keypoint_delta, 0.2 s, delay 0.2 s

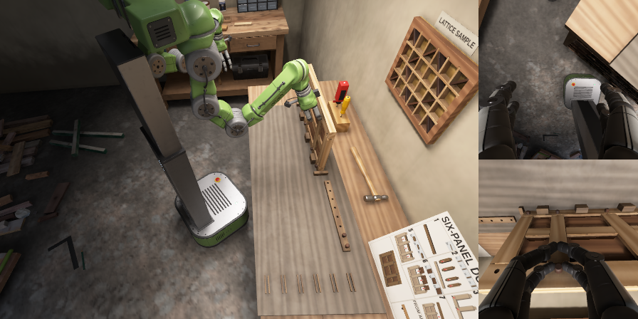R 275 730 796, 43 91 1, -1 0 100, 0, tips 18 -6 146, 18 5 146, -18 13 147, -18 -13 146. L -165 758 1340, 0 100 0, 58 0 -81, 126, tips 18 74 147, 18 -74 147, -18 -74 147, -18 74 147. Base. Camera 989, -6 78 62, 100 8 0

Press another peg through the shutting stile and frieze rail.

R500500500501500480500500520t500489500i500513500m500506500r500494500 L500500500 B500500500
